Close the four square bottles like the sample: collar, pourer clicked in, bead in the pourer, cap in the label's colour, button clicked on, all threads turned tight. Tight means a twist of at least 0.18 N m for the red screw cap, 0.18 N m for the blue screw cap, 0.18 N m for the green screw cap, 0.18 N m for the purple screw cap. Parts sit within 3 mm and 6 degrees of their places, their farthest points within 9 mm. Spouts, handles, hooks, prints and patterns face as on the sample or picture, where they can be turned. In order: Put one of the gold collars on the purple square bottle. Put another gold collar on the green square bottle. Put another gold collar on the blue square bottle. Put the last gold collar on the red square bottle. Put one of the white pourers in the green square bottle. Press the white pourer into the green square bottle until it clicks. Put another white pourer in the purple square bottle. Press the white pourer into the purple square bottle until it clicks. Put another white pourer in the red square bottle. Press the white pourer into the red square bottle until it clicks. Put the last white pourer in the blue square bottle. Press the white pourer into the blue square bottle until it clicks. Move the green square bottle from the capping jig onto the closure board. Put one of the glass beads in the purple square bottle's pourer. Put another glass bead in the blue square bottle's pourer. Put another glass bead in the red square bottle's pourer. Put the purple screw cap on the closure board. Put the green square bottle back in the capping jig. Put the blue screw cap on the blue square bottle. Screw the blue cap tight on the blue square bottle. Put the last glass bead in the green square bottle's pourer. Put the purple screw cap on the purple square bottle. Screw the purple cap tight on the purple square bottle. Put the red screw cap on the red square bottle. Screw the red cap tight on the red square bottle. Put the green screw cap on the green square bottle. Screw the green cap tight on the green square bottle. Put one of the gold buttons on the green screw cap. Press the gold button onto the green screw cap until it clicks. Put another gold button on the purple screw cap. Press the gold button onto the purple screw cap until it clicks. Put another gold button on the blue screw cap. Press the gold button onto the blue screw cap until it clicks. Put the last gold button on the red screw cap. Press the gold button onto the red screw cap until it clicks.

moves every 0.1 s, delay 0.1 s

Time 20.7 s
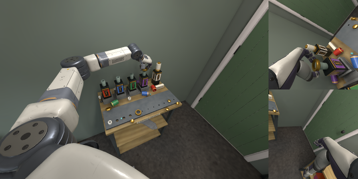C544 R645594250500600500553500585096t515488623i521606624m504606625r487607622l472604602e599490181 L519603418491591540408507462039t515481624i524425626m506429625r490457556l478458551e432560347 E532544

hold
hold
L500502500
L501504501
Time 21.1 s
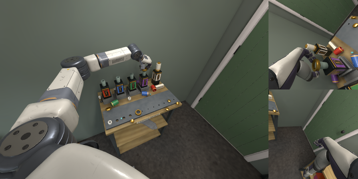C544 R645594250500600500553500585096t515488623i521606624m504606625r487607622l472604602e599490181 L519603418490591541408507463039t515481624i524425626m506429625r490457556l478458551e432561347 E532544

L501506501
L500507500
L499506500
L500506500
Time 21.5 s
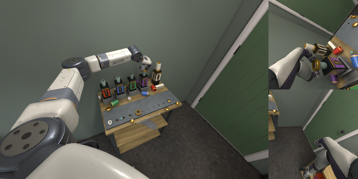C544 R645594250500600500553500585096t515488623i521606624m504606625r487607622l472604602e599490181 L519606418490591540408506463039t515481624i524425626m506429625r490457556l478458551e433561347 E532544

L500512500
L500519500
L500520500
L500517500
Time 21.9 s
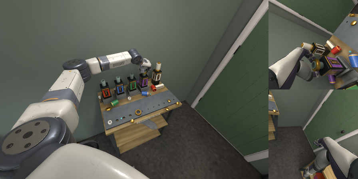C544 R645594250500600500553500585096t515488623i521606624m504606625r487607622l472604602e599490181 L519611418490591540408506462039t515481624i524425626m506429625r490457556l478458551e433564347 E532544

L500513500
L500508500
hold
L500502499
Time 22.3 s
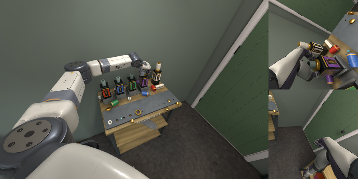C544 R645594250500600500553500585096t515488623i521606624m504606625r487607622l472604602e599490181 L519616418490591541408507463039t515481624i524425626m506429625r490457556l478458551e433566346 E532544

hold
hold
Lt500491499i499506499m500504499
Lt500497500i500502500m500501500
Lt500501500i500499500m500499500
